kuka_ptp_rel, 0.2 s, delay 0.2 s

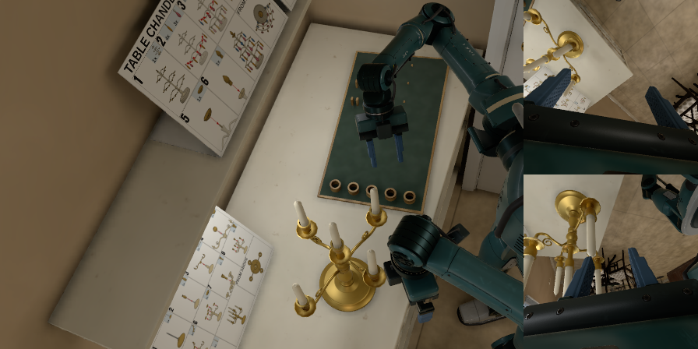R joints 101 82 -75 125 -55 86 145, 327 -243 398, 6 49 -87, -99 11 0, 50. L joints 153 21 -120 79 -35 102 -133, 398 122 582, 0 0 -100, 0 100 0, 110. Torso joints 496. Base. Camera 525 443 1626, 7 -52 -85, -95 22 -21

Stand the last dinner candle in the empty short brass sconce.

R: PTP_REL {A1 0.09, A2 0.23, A3 0.21, A4 0.30, A5 0.23, A6 0.11, A7 0.18}
